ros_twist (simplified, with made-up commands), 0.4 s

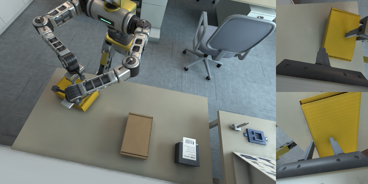R 453 0 100, 6 0 -100, 100 -1 6, 52. L 590 89 159, 0 -41 -91, -100 0 0, 0. Base. Camera 727 512 916, -45 -16 -88, -49 87 9

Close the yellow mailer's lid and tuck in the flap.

right_twist: {linear: {x: 0.000, y: 0.000, z: 0.053}, angular: {x: 0.01, y: 0.10, z: 0.00}}
right_gripper: {position: 0.052}
left_twist: {linear: {x: -0.021, y: 0.206, z: 0.051}, angular: {x: 0.14, y: 0.00, z: -0.01}}
left_gripper: {position: 0.000}
cmd_vel: {linear: {x: 0.000, y: 0.000}, angular: {z: 0.000}}
